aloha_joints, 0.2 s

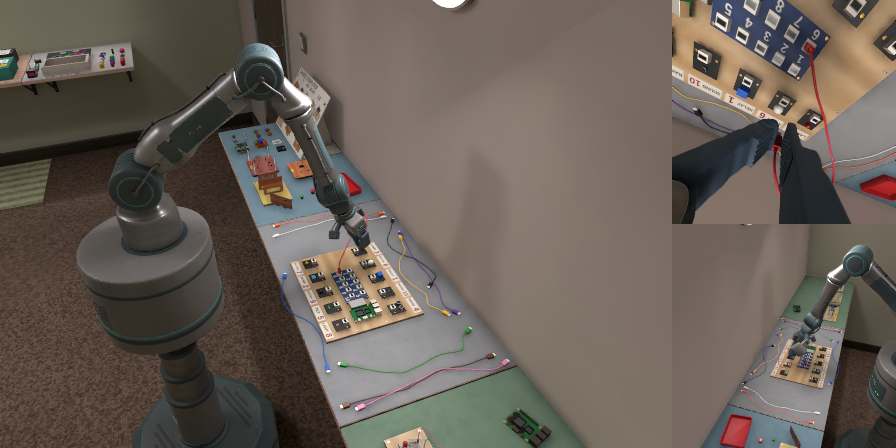R joints 33 48 113 102 11 -125, 543 -276 108, 40 -4 -92, 13 99 1, 9. Torso joints 308. Base. Camera -335 -1139 1063, 54 60 -58, 73 -68 -3
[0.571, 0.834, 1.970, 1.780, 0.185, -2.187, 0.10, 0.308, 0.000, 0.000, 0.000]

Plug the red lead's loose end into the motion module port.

[0.591, 0.902, 1.967, 2.044, 0.241, -2.420, 0.07, 0.308, 0.000, 0.000, 0.000]
